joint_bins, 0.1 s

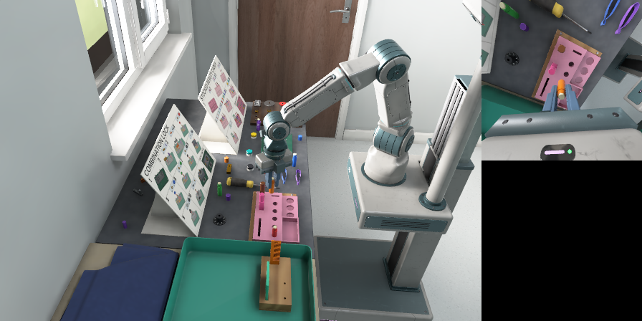R joints -54 23 -34 107 16 53 73, 479 212 156, 1 0 -100, -87 -50 -1, 15. Torso joints 469. Base. Camera 492 1189 1005, 7 -79 -61, -100 -9 0

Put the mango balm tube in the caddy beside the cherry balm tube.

118 133 125 124 132 129 134 0 129 128 128 128
